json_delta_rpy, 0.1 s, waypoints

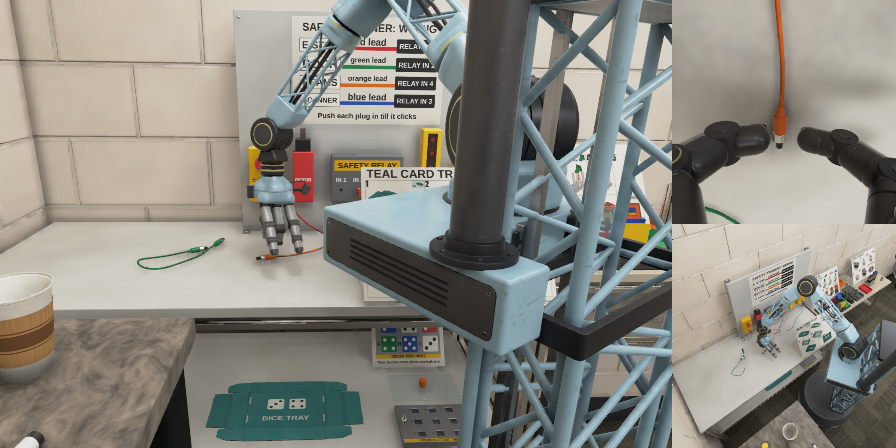R 698 34 44, -9 7 -99, -97 22 10, 22, tips 0 -24 158, 30 125 157, 0 21 160, -30 125 157. Camera -358 591 474, 77 -56 -30, -58 -81 1

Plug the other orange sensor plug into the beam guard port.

{"arm": {"position": {"x": -1.5, "y": -6.1, "z": -34.8}, "rotation": {"roll": -0.2, "pitch": 0.0, "yaw": 0.0}, "thumb": {"thumb_x": 0.0, "thumb_y": 0.4, "thumb_z": 0.0}, "index": {"index_x": 0.0, "index_y": -0.3, "index_z": 0.3}, "middle": {"middle_x": 0.0, "middle_y": -0.3, "middle_z": -0.3}, "ring": {"ring_x": 0.0, "ring_y": -0.4, "ring_z": 0.5}}}
